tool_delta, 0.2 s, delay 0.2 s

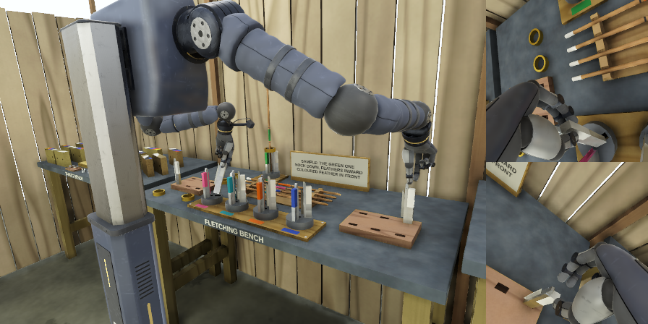R 480 294 866, 0 100 0, 63 0 77, 22, tips 15 28 124, 24 65 125, 7 65 125, -10 41 66, -21 39 60. L -98 309 1214, -29 90 -33, -14 -38 -91, 6, tips 14 -36 124, 23 -57 125, 7 -57 125, -10 -42 56, -22 -42 51. Base. Camera 1221, -2 24 97, 100 6 0

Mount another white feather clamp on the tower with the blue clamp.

R501501540500500500492t500504500i500496500m500496500r500500500l500500500 L504497504505498500494t502477490i498511496m499511494r499500500l501501501
